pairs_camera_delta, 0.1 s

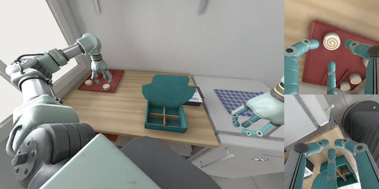R 369 116 346, 1 73 69, -92 28 -28, 14, tips 0 -15 146, 13 8 147, -13 8 147. L -263 -99 661, 0 72 70, -75 46 -48, 60, tips 0 38 146, 32 -19 146, -33 -19 146. Base. Head 36 44. Camera 1331, 0 -72 -70

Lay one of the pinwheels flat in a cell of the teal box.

R: position x=+0 y=+0 z=+0 grip=+1 thumb thumb_x=+0 thumb_y=+0 thumb_z=+0 index index_x=+0 index_y=+0 index_z=+0 middle middle_x=+0 middle_y=+0 middle_z=+0 | L: position x=+0 y=+2 z=+2 grip=+1 thumb thumb_x=+0 thumb_y=+0 thumb_z=+0 index index_x=+0 index_y=+0 index_z=+0 middle middle_x=-1 middle_y=+0 middle_z=+0 | base forward=+0 left=+0 turn_left=+0.0 | head pan=-0.1 tilt=+0.0
